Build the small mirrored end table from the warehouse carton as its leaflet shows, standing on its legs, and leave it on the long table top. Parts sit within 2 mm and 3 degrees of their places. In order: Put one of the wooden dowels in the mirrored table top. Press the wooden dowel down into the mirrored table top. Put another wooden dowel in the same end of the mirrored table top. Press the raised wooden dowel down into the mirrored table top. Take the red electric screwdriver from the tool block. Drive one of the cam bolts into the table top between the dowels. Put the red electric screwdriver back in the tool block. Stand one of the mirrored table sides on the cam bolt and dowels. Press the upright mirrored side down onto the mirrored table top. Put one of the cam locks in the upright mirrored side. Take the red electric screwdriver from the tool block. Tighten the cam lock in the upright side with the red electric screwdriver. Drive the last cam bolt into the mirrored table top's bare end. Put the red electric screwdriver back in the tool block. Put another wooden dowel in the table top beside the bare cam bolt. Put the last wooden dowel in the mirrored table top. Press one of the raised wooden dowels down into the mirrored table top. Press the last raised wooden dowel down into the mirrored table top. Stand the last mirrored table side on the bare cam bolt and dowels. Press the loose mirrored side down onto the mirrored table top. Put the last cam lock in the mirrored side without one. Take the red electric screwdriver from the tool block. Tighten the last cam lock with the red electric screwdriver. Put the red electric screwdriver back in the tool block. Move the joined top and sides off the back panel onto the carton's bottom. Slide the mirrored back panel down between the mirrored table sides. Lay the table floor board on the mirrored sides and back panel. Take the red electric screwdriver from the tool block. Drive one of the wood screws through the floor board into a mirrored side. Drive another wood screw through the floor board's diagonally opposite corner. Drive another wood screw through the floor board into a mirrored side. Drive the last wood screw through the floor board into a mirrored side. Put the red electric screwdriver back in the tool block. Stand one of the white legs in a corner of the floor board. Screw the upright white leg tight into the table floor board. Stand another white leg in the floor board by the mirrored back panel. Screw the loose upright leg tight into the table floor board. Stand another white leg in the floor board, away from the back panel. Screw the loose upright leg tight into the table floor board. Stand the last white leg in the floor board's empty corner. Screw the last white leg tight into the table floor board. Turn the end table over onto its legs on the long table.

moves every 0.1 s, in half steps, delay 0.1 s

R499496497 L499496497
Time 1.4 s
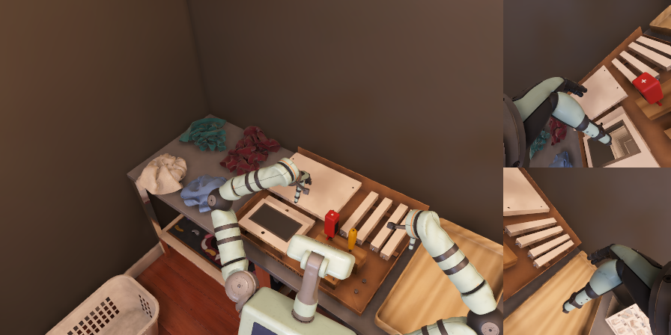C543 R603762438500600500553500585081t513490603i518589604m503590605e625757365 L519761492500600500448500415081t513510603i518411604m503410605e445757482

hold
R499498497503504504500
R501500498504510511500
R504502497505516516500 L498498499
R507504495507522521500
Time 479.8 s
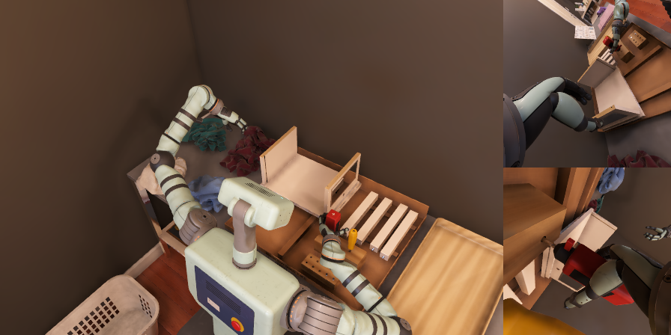C543 R550801485565528571428495569080t513493604i518586605m504585605e579800379 L460741561517597520407509535040t513487605i518435605m504435605e394735512

R470450465
R476434472496502503500
R486420484492502507500
R499408497488504512500e522450569
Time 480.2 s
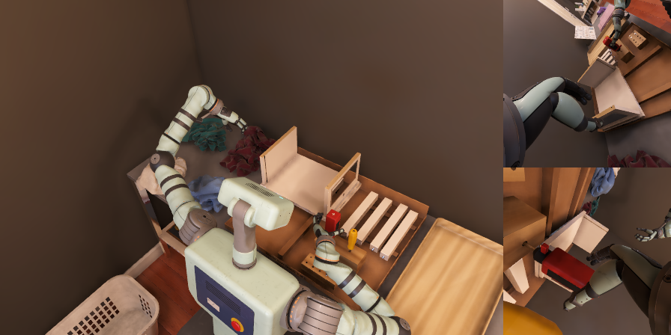C543 R543791479565529570428495569081t513492604i518587605m504586605e578800381 L460741560517597520407509535040t513487605i518435605m504435605e394735512

R511400510480506517500
R516396517475506523500
R518394518472508529500
R517394515472512533500
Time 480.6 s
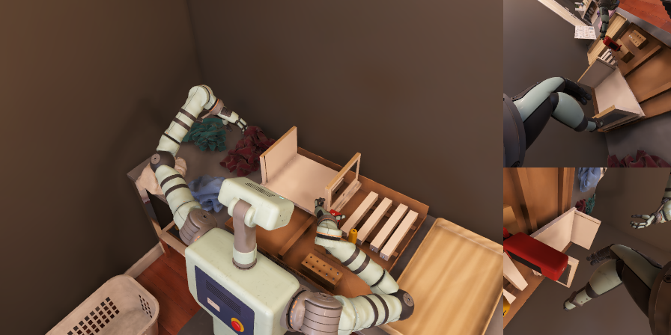C543 R545771480563547562431496573081t513492604i518587605m504586605e583786398 L460741561517597520407509535040t513487605i518435605m504435605e394735512

R517396511472514538500
R513402506472514544500
R504412500474514547500
R496434494477510547500
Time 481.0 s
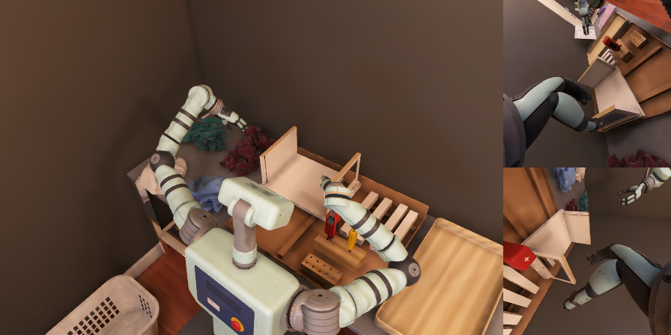C543 R548750483551575543441494580081t513492604i518587605m504586605e586759409 L460741561517597520407509535040t513487605i518435605m504435605e394735512

R494458490481508542500
R493480488487504531500
R494492490492502521500
R496498494496502512500
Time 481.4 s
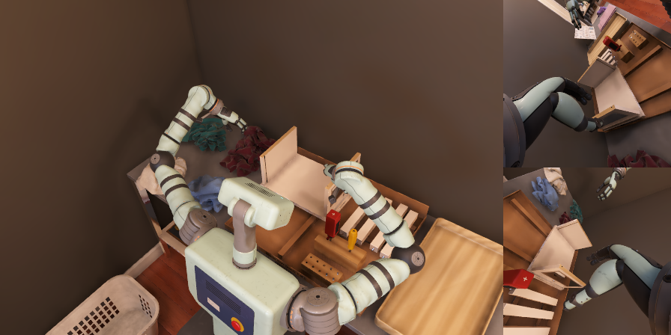C543 R546741481527592528448490585081t513492604i518587605m504586605e587748409 L460741561517597520407509535040t513487605i518435605m504435605e394735512

hold
hold
hold
hold
R502502496 L502502496
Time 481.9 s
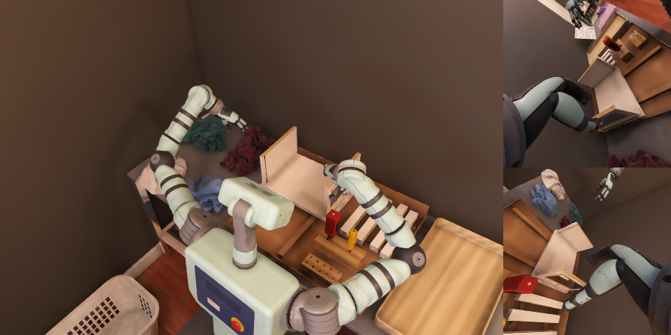C543 R546741481523594526450488586081t513492604i518587605m504586605e587747409 L460741561517597520407509535040t513487605i518435605m504435605e394735512

R503518499e514494485 L503516499e509528509
R502534501499498502500e523492476 L503534499499500502500e511550514
R504548500e524504478 L504550500e507558512
R504552500e522512482 L502554501e501554507
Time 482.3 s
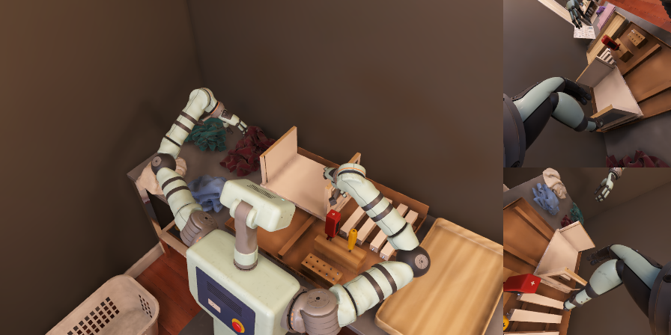C543 R546746481522594526449489585081t513492604i518587605m504586605e590747406 L460745561516597519407509535040t513487605i518435605m504435605e394741513

R502548496e518520491 L499548497e501554507
R498538495e514522498 L498536495e501548507
R498532495e513522502 L498532495e504542506
R498532495e513522502 L496532494e504544506
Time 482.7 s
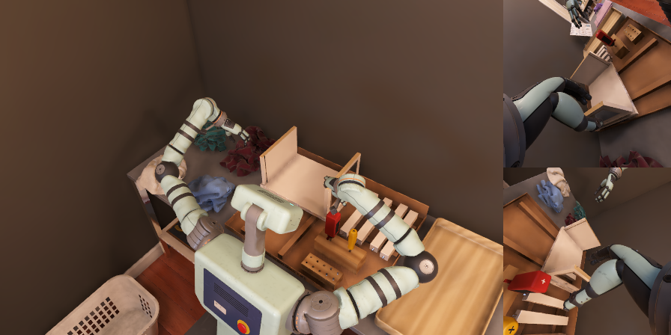C543 R546757482522594526449489585081t513492604i518587605m504586605e594750403 L461757561516597519407508535040t513487605i518435605m504435605e394752514

R498530495e512522504 L497530492e506552510
R496516494e507514504 L497518492e511552514
R497500492501500498500e502498496 L495500493501500498500e505530507
R497492492
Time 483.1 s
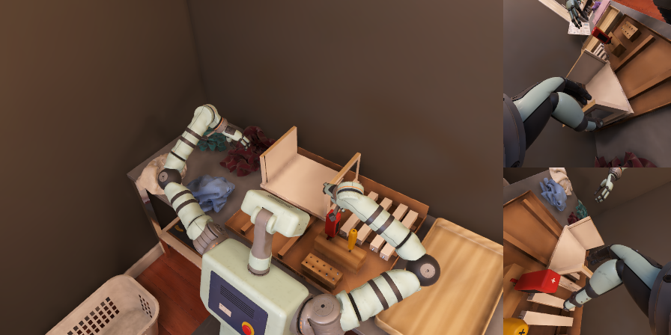C543 R546764481522594526449489585081t513492604i518587605m504586605e596754403 L460764561516597519407508535040t513487605i518435605m504435605e394761516

L495494491
hold
hold
hold
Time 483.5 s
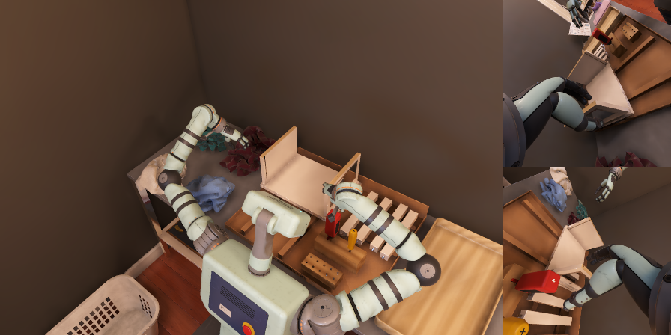C543 R545763480523594526449489585081t513492604i518587605m504586605e596753402 L459763560517597520407509535040t513487605i518435605m504435605e394762515

hold
hold
hold
hold
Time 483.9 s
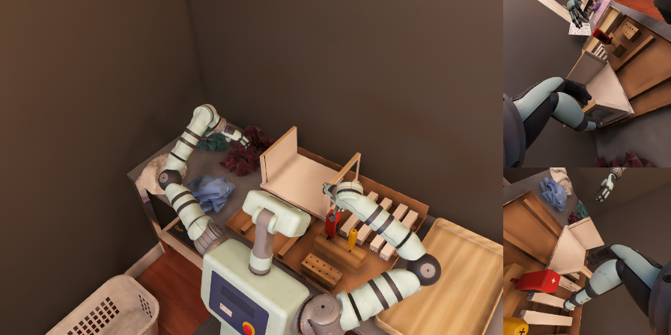C543 R546763481523594526449489585081t513492604i518587605m504586605e596753403 L460763561517597520407509535040t513487605i518435605m504435605e394762515

R505500513500498500500t500503500i500498500m500498500 L513502504503504499500
R509504531501494498500t500509500i500492500m500492500 L531506513507508499500
R515508555500488496500t500513500i500488500m500488500 L556512528511514501500
R521510575499484493500t500512500i500489500m500488500 L575516537513520500500
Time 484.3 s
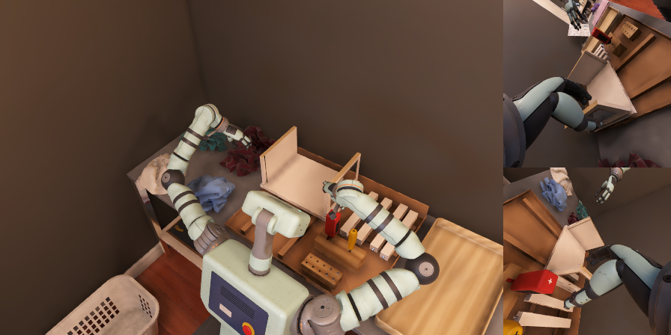C543 R546764484523594527447489584075t513496604i518583605m504584605e596754405 L463764562518596521408508538040t513487605i518435605m504435605e397764518

R524514590500482491500t500512500i500488500m500488500 L589516542515522496500
R524514595501480489500t500507500i500496500m500498500 L592516544517522497500
R524512595503480490500t501525496i500485498m500492499 L589518542519522498500
R525510593502480492500t500503500i500497500m500496500 L582522538517520497500
